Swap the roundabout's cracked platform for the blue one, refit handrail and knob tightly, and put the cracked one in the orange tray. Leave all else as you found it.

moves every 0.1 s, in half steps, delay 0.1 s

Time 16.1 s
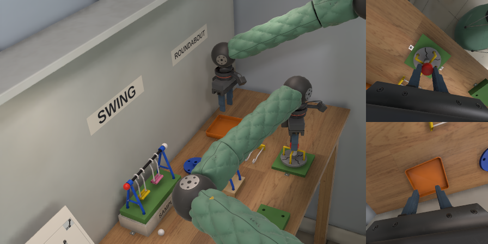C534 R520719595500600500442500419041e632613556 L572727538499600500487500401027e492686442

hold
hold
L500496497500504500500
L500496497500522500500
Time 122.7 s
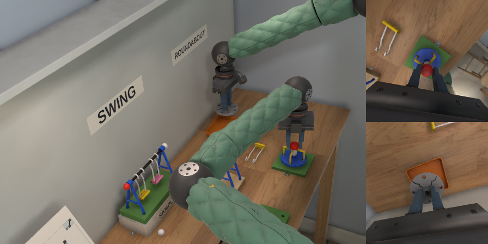C534 R521718595500600500443500418020e631611556 L572727538500600500598500481027e491676442

L500496497502530499500e501498502
L500496497502530499500
L500496497500526500500
L500496497500516500500
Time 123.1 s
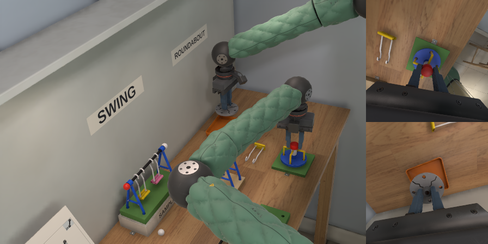C534 R521719595500600500443500418020e632612556 L573727538500600500592500462027e490675442

hold
L500496497500502500500
hold
hold
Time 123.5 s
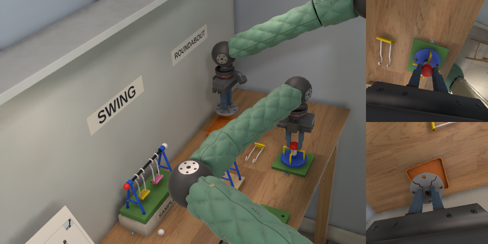C534 R521718595500600500443500418020e632612556 L573727538500600500589500455026e490674442

L500496497501500502510
hold
hold
hold
L500498497500496500500
